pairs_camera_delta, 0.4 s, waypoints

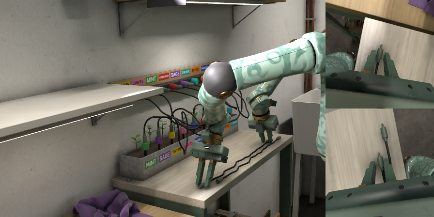R 433 129 1746, 30 78 55, 82 8 -56, 20. L 126 230 1308, -22 96 -19, -82 -8 56, 21. Base. Camera 1362, -4 -98 -20

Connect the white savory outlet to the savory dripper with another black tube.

R: position x=+0 y=+1 z=+1 grip=-20 | L: position x=+0 y=+1 z=+0 rotation rx=+0.3 ry=+0.0 rz=-0.4 grip=-21 | base forward=+0 left=+0 turn_left=+0.0
